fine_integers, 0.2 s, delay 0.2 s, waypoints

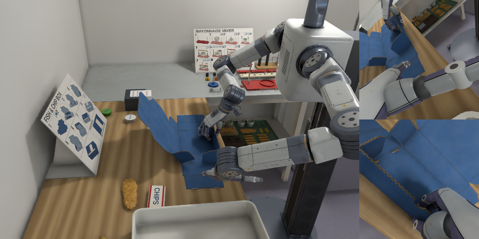R 388 37 19, -12 -5 -99, 97 22 -13, 0, tips 18 48 121, 24 61 122, 5 59 120, -12 100 122, -28 99 105. L 380 430 50, -2 13 -99, -13 98 13, 96, tips 122 -1 32, 27 -143 97, 4 -153 102, -17 -145 98, -40 -123 85. Base. Camera 498 1186 797, 4 -86 -51, -100 -5 1
38810,3698,1940,-19117,-24085,1800,0,1786,4758,12142,2364,6077,12229,512,5926,12004,-1229,10022,12186,-2756,9871,10529,37999,42988,4975,2127,-31191,-2087,9600,12197,-75,3189,2658,-14333,9712,441,-15301,10167,-1738,-14491,9756,-3988,-12306,8498,0,0,0

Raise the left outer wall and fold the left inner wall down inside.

38379,3597,704,-18600,-23563,2371,0,2045,7345,10470,2149,4712,11664,495,4773,11385,-1156,9498,12396,-2768,9964,10499,36422,46953,2933,2257,-31196,-1657,9600,12160,-18,3174,2669,-14279,9734,411,-15348,10153,-1769,-14426,9778,-4040,-12372,8398,11,-22,6
